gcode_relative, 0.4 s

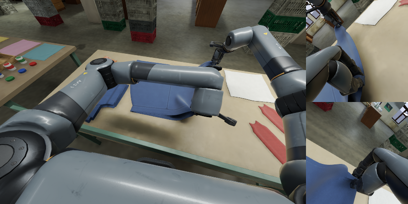R 777 -274 909, 5 0 -100, 98 -20 5, 0, tips 16 32 124, 24 48 124, 6 49 125, -13 48 121. L 405 -156 880, 3 -1 -100, -95 32 -3, 0, tips 16 -32 122, 23 -46 123, 6 -45 123, -13 -48 121. Base. Head 10 55. Camera 121 12 1304, 57 10 -82, 17 -99 0

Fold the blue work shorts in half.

T1 G91 G1 X3.6 Y29.2 Z33.5 A-0.6 B-1.3 C1.1 S0.0
T2 G91 G1 X-0.5 Y18.9 Z21.4 A-0.2 B0.4 C1.0 S0.0
